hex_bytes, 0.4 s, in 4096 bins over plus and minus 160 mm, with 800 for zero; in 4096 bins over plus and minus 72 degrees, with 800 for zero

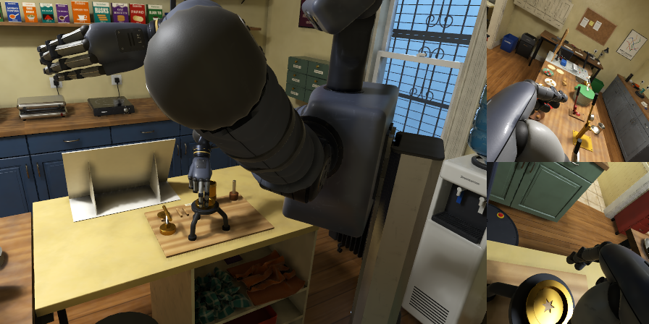R -109 611 1107, 0 100 0, 3 0 -100, 96, tips 15 -10 124, 24 105 125, 6 105 125, -10 40 66, -22 39 59. L -270 79 622, -76 37 53, 60 9 79, 96, tips 15 12 123, 21 -106 124, 4 -106 125, -13 -107 122, -28 -104 102. Base. Camera 760, 2 39 92, 100 -4 0

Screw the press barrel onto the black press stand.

8156E174186675F90C4DC8048918037FF7698048007767FE800800800800800800800800800800800800000800800800800800800800800800800800800800800800800800800
